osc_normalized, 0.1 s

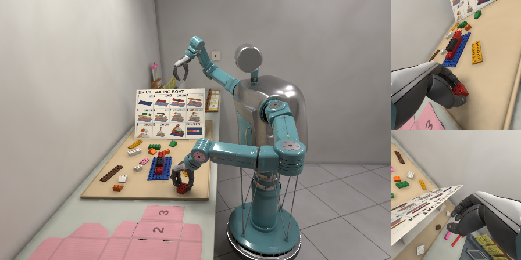R 426 -349 324, -1 0 -100, 99 -14 -1, 16, tips 15 31 124, 21 63 125, 4 62 125. L 522 319 27, 0 0 -100, -71 71 -1, 29, tips 15 -24 125, 21 -68 125, 4 -68 126. Base. Camera 591 1127 617, -14 -91 -40, -98 18 -5

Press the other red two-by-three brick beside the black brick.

[0.000, 0.000, 0.000, 0.000, 0.000, 0.000, 0.66, 0.000, 0.000, 0.000, 0.000, 0.000, 0.000, 0.000, 0.000, 0.000, 0.001, 0.000, 0.002, 0.000, 0.000, 0.000, 0.74, 0.003, -0.031, -0.008, 0.000, 0.020, -0.003, 0.000, 0.011, -0.004, 0.000, 0.000, 0.000]
